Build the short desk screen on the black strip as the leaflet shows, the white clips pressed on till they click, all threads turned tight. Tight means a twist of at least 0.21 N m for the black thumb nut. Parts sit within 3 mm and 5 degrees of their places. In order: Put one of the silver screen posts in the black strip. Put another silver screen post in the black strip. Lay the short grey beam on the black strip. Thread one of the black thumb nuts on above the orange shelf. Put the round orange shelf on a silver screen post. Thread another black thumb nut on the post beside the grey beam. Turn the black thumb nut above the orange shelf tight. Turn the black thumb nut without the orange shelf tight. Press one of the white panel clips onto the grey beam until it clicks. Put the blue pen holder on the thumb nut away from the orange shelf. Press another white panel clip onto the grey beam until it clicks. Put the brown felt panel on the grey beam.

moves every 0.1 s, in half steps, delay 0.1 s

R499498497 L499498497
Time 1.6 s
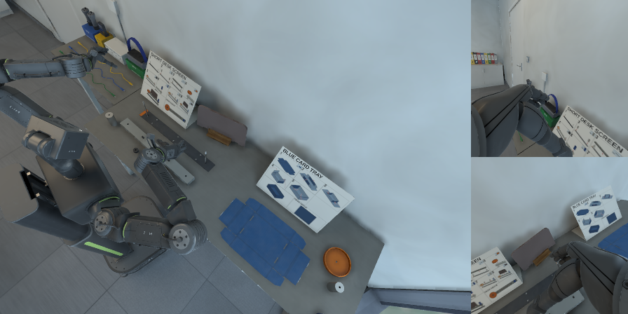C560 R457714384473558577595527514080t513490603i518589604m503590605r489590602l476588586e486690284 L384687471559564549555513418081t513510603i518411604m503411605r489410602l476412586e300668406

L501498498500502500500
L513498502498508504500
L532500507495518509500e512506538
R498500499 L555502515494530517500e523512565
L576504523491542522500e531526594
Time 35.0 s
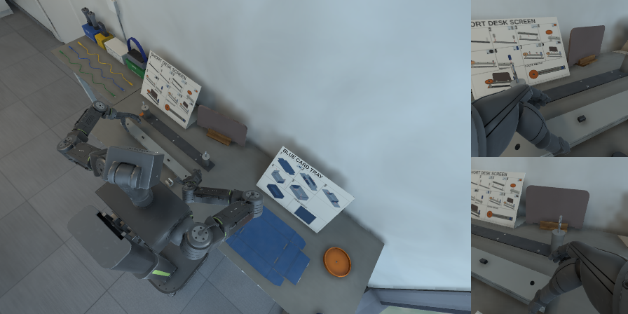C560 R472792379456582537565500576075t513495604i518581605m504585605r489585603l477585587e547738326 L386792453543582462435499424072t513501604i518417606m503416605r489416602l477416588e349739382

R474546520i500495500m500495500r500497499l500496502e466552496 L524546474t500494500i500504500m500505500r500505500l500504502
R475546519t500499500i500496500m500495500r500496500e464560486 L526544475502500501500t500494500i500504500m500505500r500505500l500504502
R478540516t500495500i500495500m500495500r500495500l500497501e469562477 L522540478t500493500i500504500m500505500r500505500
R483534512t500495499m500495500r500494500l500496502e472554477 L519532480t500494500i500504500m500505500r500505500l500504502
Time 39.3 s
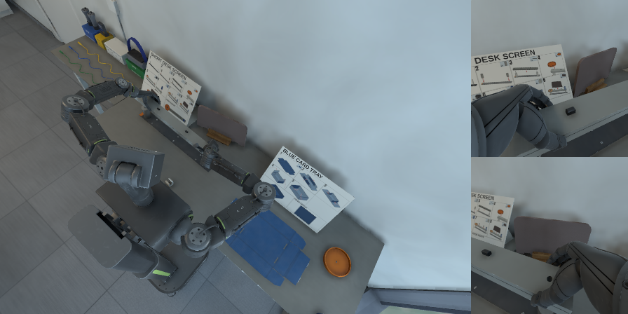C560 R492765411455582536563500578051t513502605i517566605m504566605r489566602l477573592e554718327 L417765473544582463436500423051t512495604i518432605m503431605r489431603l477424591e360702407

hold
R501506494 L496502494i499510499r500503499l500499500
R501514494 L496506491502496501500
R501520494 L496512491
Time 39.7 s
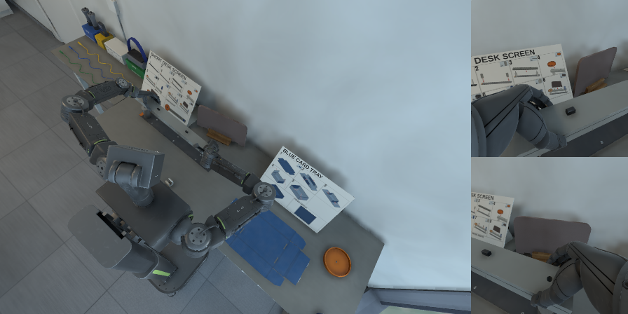C560 R492765411455582536563500578051t513502605i517566605m504566605r489566602l477573592e554718327 L417765472544582463436500423051t512495604i518432605m503431605r489431602l477424591e360702406

R503520495 L496512494e498506499
R503518495502500501500 L498512495e504502504
R503514495 L497510496e507500508
L497506496e506498505
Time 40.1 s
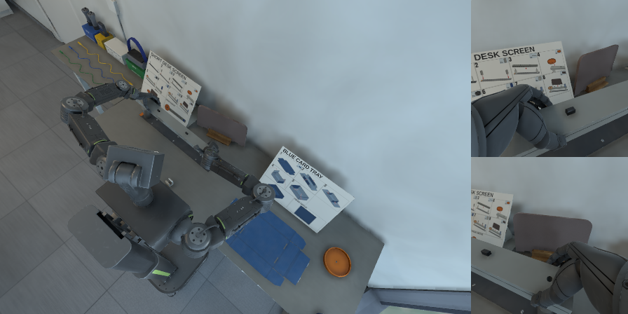C560 R492768411455582536563500578051t513502605i517566605m504566605r489566602l477573592e554721327 L417768472544582464437500422051t512495604i517431605m503431605r489431602l477423591e359703406

R500504496500500500500 Le504498504
hold
hold
hold
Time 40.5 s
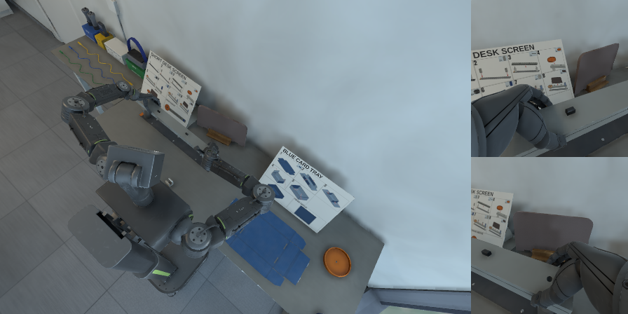C560 R492770411455581536562500578051t513502605i517566605m504566605r489566602l477573592e554722326 L417769472544582464437500422051t512495604i517431605m503431605r489431602l477423591e359703406

R503516495t499520499i500491499 L499514497
R503536495 L499532497t503476497m500506499l500501500
R503552495 L498544495501498503500
R500554496e491530500 L498532495l499503501
R500538496
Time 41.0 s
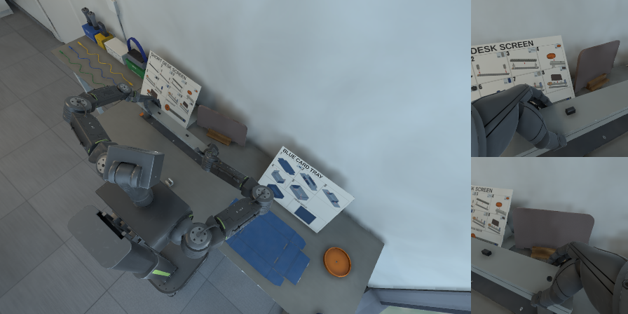C560 R493775410455582536562500578051t512503605i517566605m504566605r489566602l477573592e553725326 L417774472544582464437500422051t513495604i518431605m503431605r489431602l477424591e361705408

hold
L499500497
hold
hold
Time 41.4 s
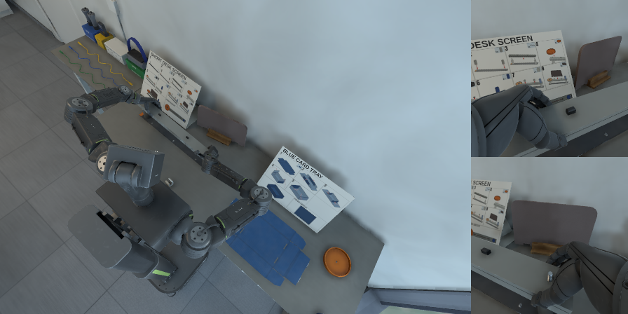C560 R493780411455582536563500578051t512503605i517566605m504566605r489566602l477573592e552728326 L417777472544583464437500422051t513495604i517431605m503431605r489431602l477425591e361706408

hold
Ll501502500
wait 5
R502492496 L496498496
R502486496 L495500493
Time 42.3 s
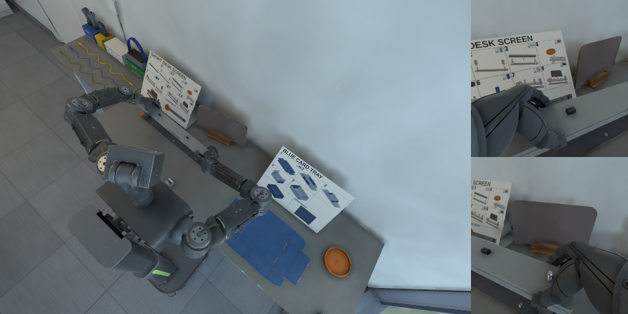C560 R493780410455581536563500578051t512503605i517566605m504566605r489566602l477573592e552728326 L417776471544583464437500422051t513495604i517431605m503431605r489431602l478426591e361706408

hold
hold
hold
Lt501477497i500512499m500508499l500501500
hold
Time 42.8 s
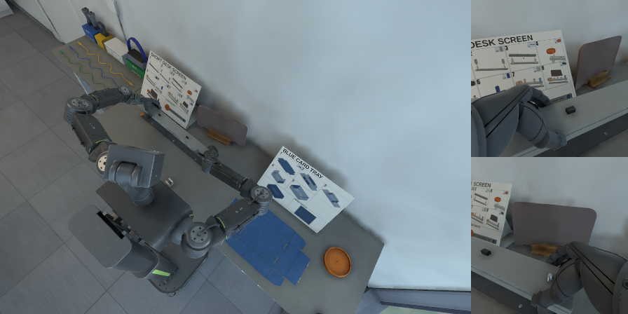C560 R493778411455582536563500578051t512502605i517566605m504566605r489566602l477573592e553727326 L417777471544583465437500422051t513494604i518430605m503430605r489430602l478426591e361706407

hold
R500502496
R500508496 Ll499502501
Rt501521499m500492498r500497500
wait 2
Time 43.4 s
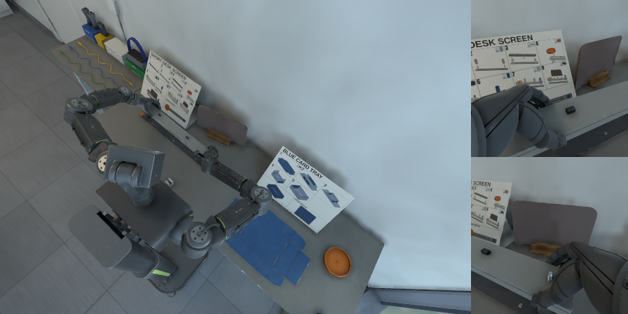C560 R492780410455582536563500578051t512502605i517566605m504566605r489566602l477573592e552728326 L417777471544583465437500422051t513493604i518430605m503430606r489429602l477426591e360706407

Ll500501500
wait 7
R502492496 L496496494498498499500
R502486496
hold
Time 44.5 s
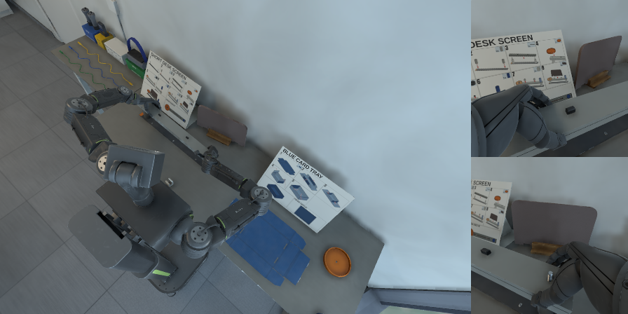C560 R493779410455582536562500578051t513502605i517566605m504566605r489566602l477573592e552728326 L417777471544582465438500422051t513493604i518430605m503430606r489429602l477426591e360706407

hold
hold
hold
R500502496
R500506496
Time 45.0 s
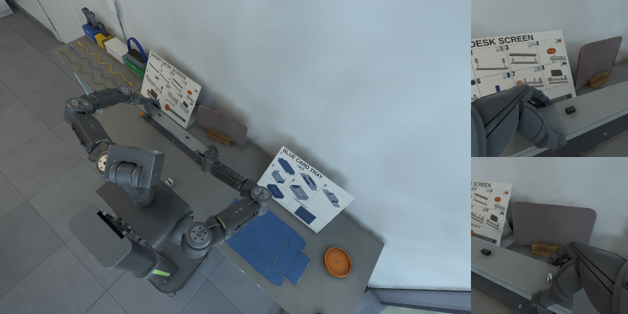C560 R493778411455582536562500578051t513502605i517566605m504566605r489566602l477573592e553727326 L417777471544582464438500422051t512493604i518430605m503430606r489429602l477426591e360706407

R500506496
Lt501478497l499502501
hold
hold
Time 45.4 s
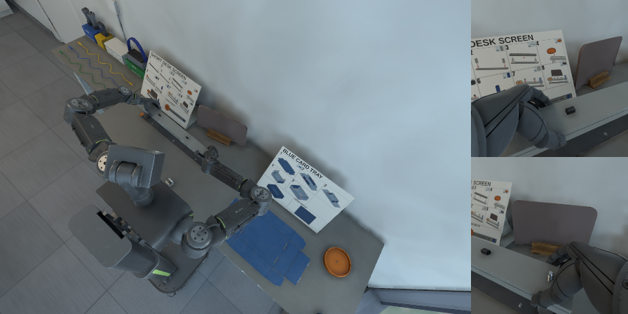C560 R493780411455582536562500578051t513502605i517566605m504566605r489566602l477573592e552728326 L417777471544582464438500422051t512493604i518430605m503430606r489429602l477425591e360706407

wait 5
R502492496 L496496494
R502486496 L496498494500498500500
hold
hold
L497496492
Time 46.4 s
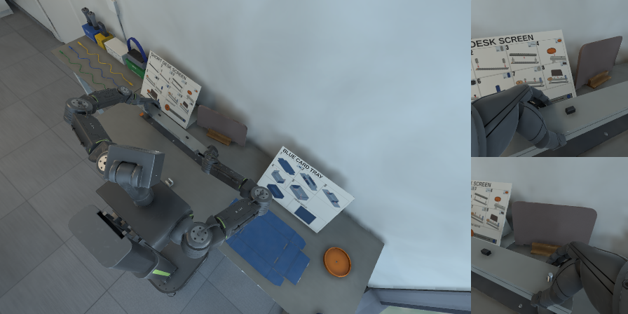C560 R492779411455582536562500578051t513502605i517566605m504566605r489566602l477573592e552728326 L416777471544582465438500422051t512493604i518430605m503430606r489429602l477425591e360707407

hold
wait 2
R501500494
R500506496
hold
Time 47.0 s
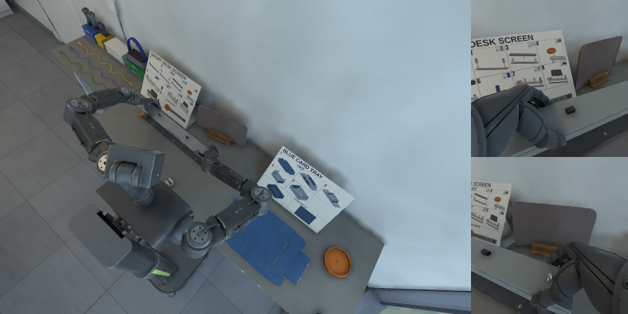C560 R493779411455582536562500578050t513503605i517566605m504566605r489566602l477573592e553728326 L417777471544582465438500422051t512493604i518430605m503430606r489429602l477425591e360707407

hold
hold
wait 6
R500492496
R500486496
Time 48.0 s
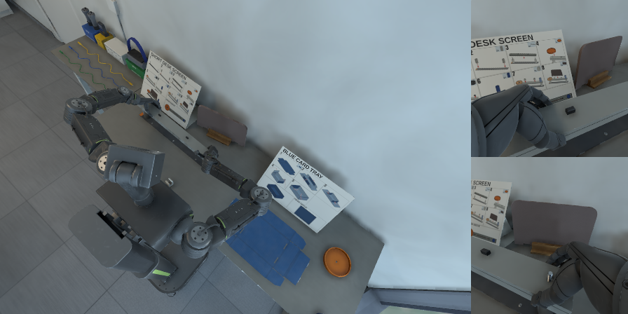C560 R493780411455582536563500578050t513503605i517566605m504566605r489566602l477573592e552728326 L417777471544582465438500422051t512493604i518430605m503430606r489429602l477425591e360707407

Rt500521499m500491497r500497500
R503490495 Lt503478497r501504500l500502501
hold
hold
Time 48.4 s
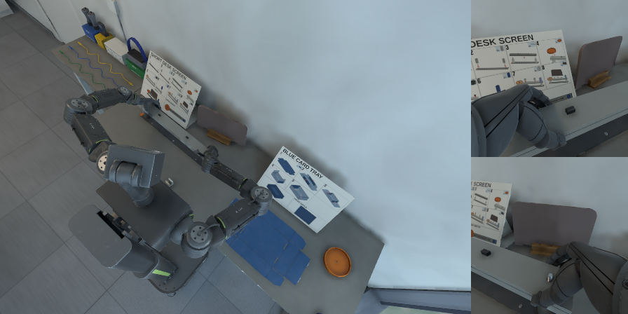C560 R493778411455582536562500578050t513503605i517565605m503565605r489566602l477573592e553728326 L416777471544582465438500422051t512493604i518430605m503429606r489429602l477424591e360707407

hold
R500494496 L496496494500500500500
Re502494505 L496496496e498512499
R500494496e504500506 Le494522495
Re504506504 Le488534489
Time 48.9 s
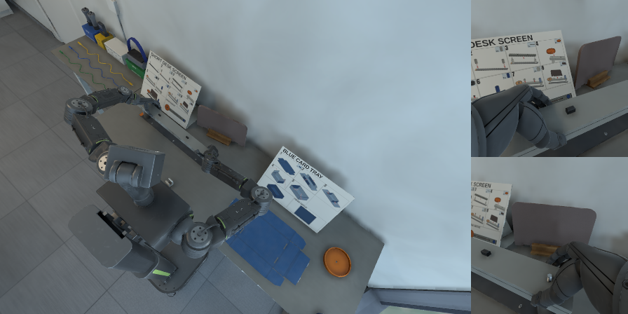C560 R493778411455582536563500578050t512503605i517565605m503565605r489566602l477573592e553727326 L417777471544582465437500422051t513493604i518430605m503430606r490429602l477423591e360707407

Re505512503 Le485542486
Re505514503 Le485544486
R503496495e505514503 Le488542489
R503498495e504510502 L498496495t501478497r500504500l501502501
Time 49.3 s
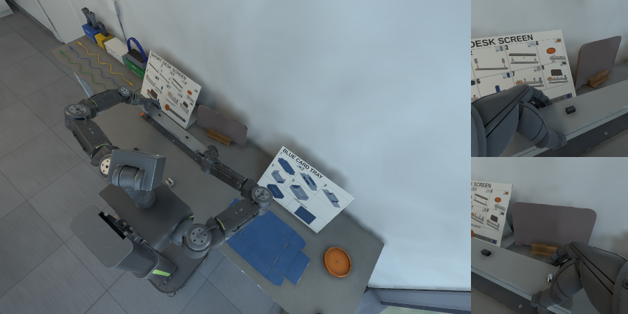C560 R493778411455582536563500578050t513502605i517566605m503566605r489566602l477573592e554729326 L416778471544582465437500422051t513493604i518430605m503430606r490429602l477423591e358714405

Re501506503
hold
Ll500502501
R500496496
